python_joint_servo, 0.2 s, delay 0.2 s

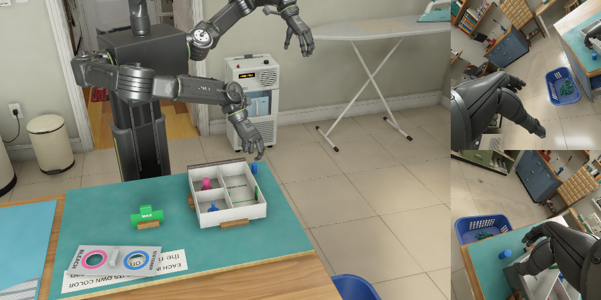R joints 100 -2 -110 88 65 -68 92, 514 123 99, -4 -1 -100, 99 11 -4, 42, tips 13 12 104, 20 66 105, 6 66 105, -9 34 56, -18 33 50. L joints 54 117 -31 119 108 -68 14, 359 442 328, 0 0 -100, -100 0 0, 81, tips 13 10 103, 18 -89 104, 3 -90 105, -11 -90 102, -24 -88 86. Torso joints 748. Base. Camera 1364 -559 797, -70 48 -53, 58 82 -3
right.servo_j([1.749, -0.028, -1.920, 1.527, 1.126, -1.189, 1.611])
right.gripper.move(0.042)
right.move_thumb(0.013, 0.012, 0.104)
right.move_index(0.020, 0.066, 0.105)
right.move_middle(0.006, 0.066, 0.105)
right.move_ring(-0.009, 0.034, 0.056)
right.move_little(-0.018, 0.033, 0.050)
left.servo_j([0.936, 2.045, -0.533, 2.071, 1.892, -1.187, 0.243])
left.gripper.move(0.081)
left.move_thumb(0.013, 0.010, 0.103)
left.move_index(0.018, -0.089, 0.104)
left.move_middle(0.003, -0.090, 0.105)
left.move_ring(-0.011, -0.090, 0.102)
left.move_little(-0.024, -0.088, 0.086)
torso.move(0.748)
base.move(0.000, 0.000, 0.000)

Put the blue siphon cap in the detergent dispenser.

right.servo_j([1.672, -0.063, -1.879, 1.473, 1.065, -1.231, 1.610])
right.move_thumb(0.013, 0.011, 0.104)
right.move_ring(-0.009, 0.034, 0.055)
right.move_little(-0.017, 0.033, 0.050)
left.servo_j([0.937, 2.046, -0.537, 2.073, 1.893, -1.185, 0.243])
